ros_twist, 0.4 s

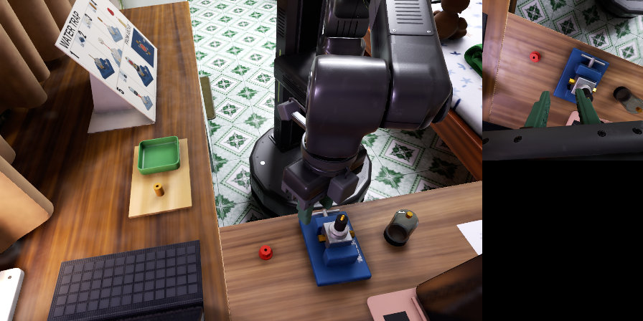R 533 -449 905, 0 0 -100, -14 99 0, 36. Camera 730 -655 1335, -61 26 -75, 46 89 -6

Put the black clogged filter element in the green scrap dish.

twist: {linear: {x: 0.043, y: 0.101, z: -0.004}, angular: {x: -0.01, y: 0.01, z: 0.14}}
gripper: {position: 0.036}
